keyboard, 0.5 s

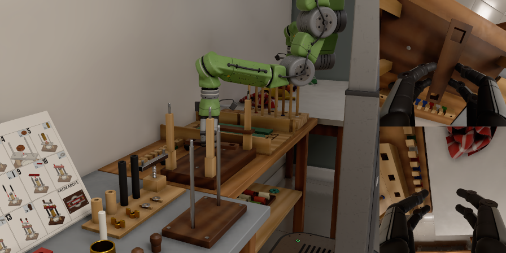R 497 393 2218, 0 100 1, 50 0 87, 55, tips 19 -35 147, 18 35 147, -18 35 147, -18 -35 147. L 58 448 1452, -1 100 0, -12 0 -99, 33, tips 18 30 146, 18 -19 146, -18 -30 146, -18 19 146. Base. Camera 1301, 0 26 96, 100 2 0

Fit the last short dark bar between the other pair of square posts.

L> a11 r105 s27 e1 j3 x14
